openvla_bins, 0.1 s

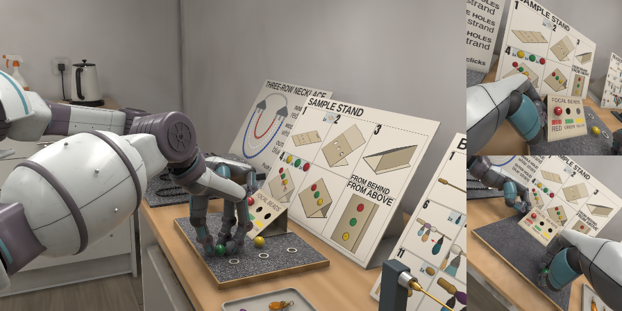R -27 167 860, 0 97 25, 84 -13 52, 11, tips 22 39 153, 30 68 155, 6 73 155. L 37 122 1052, 31 75 -59, -93 9 -36, 0, tips 30 -55 100, 26 -59 154, 8 -55 93. Base. Camera 419, 0 -97 -26

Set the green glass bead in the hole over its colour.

128 128 128 128 128 128 0 128 128 128 128 128 128 128 128 128 128 128 128 128 128 128 0 128 128 128 128 128 128 128 128 128 128 128 128
